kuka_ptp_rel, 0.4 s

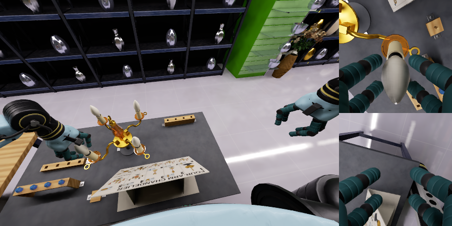R joints 79 117 -64 124 -77 100 -6, 275 -469 400, 0 0 -100, -96 -27 0, 33, tips 18 -25 131, 19 24 131, -19 24 131, -19 -24 131. L joints 82 83 -86 127 -93 86 -163, 374 310 288, 1 -1 -100, -89 46 -2, 29, tips 19 22 131, 19 -23 131, -19 -22 131, -19 22 131. Torso joints 823. Base. Head -10 50. Camera 128 -14 738, 63 -11 -77, -17 -98 0

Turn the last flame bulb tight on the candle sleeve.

R: PTP_REL {A1 -0.02, A2 -0.05, A3 0.00, A4 -0.04, A5 -0.02, A6 0.00, A7 0.01}
R: GRIP(33.2)
L: PTP_REL {A1 -1.74, A2 -0.49, A3 1.79, A4 -0.59, A5 0.17, A6 0.40, A7 40.39}
L: GRIP(28.3)
